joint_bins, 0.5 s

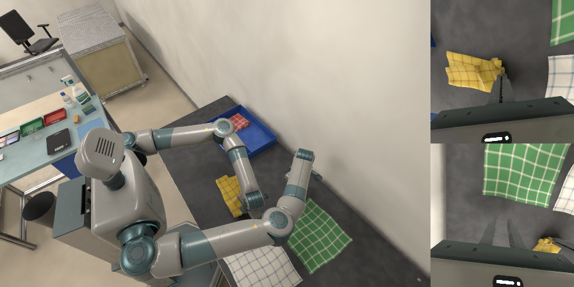R joints 84 12 -93 57 89 -86 -59, 741 -87 94, -6 -2 -100, -97 -25 7, 30. L joints 84 -4 -108 90 88 -89 106, 484 -71 40, -5 28 -96, 17 -94 -29, 3. Torso joints 751. Base. Camera 320 -497 1150, 12 63 -77, 93 -35 -13

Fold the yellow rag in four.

128 128 128 128 128 128 128 59 127 126 127 125 128 127 127 0 128 128 128 128
